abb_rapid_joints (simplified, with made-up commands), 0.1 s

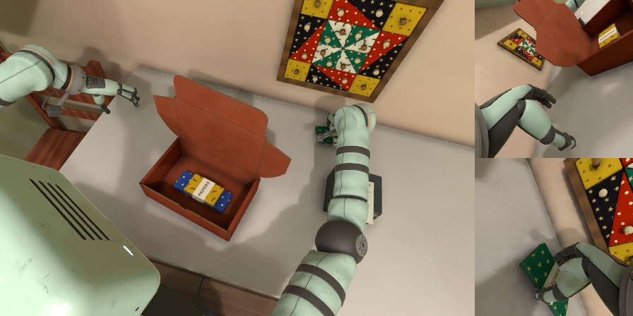R joints 84 37 -28 43 67 -75 5, 788 -278 20, 10 -24 -97, 92 40 0, 54, tips 13 7 105, 18 74 106, 3 74 105. L joints 45 84 -10 113 115 -69 5, 542 285 116, 22 -5 -98, -63 76 -17, 66, tips 13 0 105, 18 -78 106, 3 -78 105. Torso joints 129. Base. Camera 189 -165 659, 52 16 -84, 39 -92 6
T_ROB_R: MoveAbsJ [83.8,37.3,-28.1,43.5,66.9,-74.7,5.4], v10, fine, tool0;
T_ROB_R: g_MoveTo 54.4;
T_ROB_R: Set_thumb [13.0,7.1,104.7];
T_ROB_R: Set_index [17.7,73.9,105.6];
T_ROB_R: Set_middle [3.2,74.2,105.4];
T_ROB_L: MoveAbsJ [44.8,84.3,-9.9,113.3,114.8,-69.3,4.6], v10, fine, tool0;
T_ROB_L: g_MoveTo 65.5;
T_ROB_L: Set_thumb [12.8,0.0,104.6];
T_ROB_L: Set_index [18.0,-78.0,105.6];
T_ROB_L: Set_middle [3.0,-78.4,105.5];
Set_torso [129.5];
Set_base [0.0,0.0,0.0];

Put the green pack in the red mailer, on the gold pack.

T_ROB_R: MoveAbsJ [85.1,37.7,-27.7,43.8,67.7,-76.9,6.1], v150, fine, tool0;
T_ROB_R: g_MoveTo 39.4;
T_ROB_R: Set_thumb [13.6,23.3,103.5];
T_ROB_R: Set_index [17.6,62.0,104.6];
T_ROB_R: Set_middle [3.2,66.4,104.2];
T_ROB_L: MoveAbsJ [44.6,84.5,-9.7,113.4,114.8,-69.3,4.7], v10, fine, tool0;
T_ROB_L: g_MoveTo 65.7;
T_ROB_L: Set_thumb [12.8,0.6,104.6];
T_ROB_L: Set_index [17.9,-78.2,105.5];
T_ROB_L: Set_middle [3.0,-78.6,105.5];
Set_base [0.1,0.0,0.0];
